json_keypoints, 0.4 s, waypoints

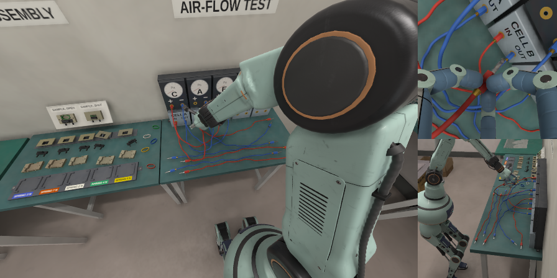R 531 156 175, 62 12 -78, 40 -90 17, 8, tips 0 -14 133, 7 4 130, -12 8 133. Base. Head -10 54. Camera 46 197 693, 58 -10 -81, -17 -98 0
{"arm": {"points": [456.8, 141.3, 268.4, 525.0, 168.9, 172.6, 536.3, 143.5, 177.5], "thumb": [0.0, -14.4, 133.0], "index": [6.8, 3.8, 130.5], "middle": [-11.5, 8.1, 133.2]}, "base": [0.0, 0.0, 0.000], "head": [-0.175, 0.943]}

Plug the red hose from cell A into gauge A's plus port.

{"arm": {"points": [532.2, 148.2, 257.4, 609.2, 172.1, 168.0, 616.6, 153.9, 171.7], "thumb": [0.0, -5.5, 126.9], "index": [7.4, 3.7, 132.1], "middle": [-1.6, -2.9, 122.2]}, "base": [-0.1, 0.0, 0.000], "head": [-0.177, 0.940]}
